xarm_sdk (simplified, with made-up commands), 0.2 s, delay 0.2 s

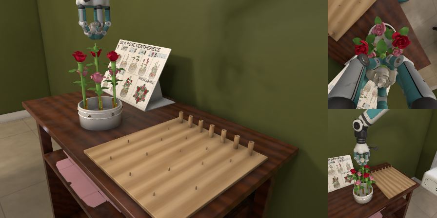R 543 339 334, 0 0 -100, 4 100 0, 8, tips 0 -12 145, 11 -3 145, 7 10 145, -8 9 145, -11 -4 145. Base. Camera 135 -471 418, 63 69 -37, 75 -66 3
arm.set_servo_cartesian([542.8, 338.5, 334.0, -179.9, -0.2, 177.7])
arm.set_gripper_position(44)
arm.move_thumb(0.0, -11.8, 144.6)
arm.move_index(11.4, -3.3, 145.2)
arm.move_middle(6.6, 10.3, 144.8)
arm.move_ring(-7.9, 9.4, 145.1)
arm.move_little(-11.3, -4.4, 145.0)
base.move(0.0, 0.0, 0.0)

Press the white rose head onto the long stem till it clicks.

arm.set_servo_cartesian([542.5, 337.1, 334.1, -179.9, -0.1, 177.8])
arm.set_gripper_position(159)
arm.move_thumb(0.0, 15.3, 123.2)
arm.move_index(-26.5, 9.0, 108.4)
arm.move_middle(-15.4, -20.7, 110.8)
arm.move_ring(15.7, -22.0, 109.7)
arm.move_little(25.6, 7.0, 110.4)
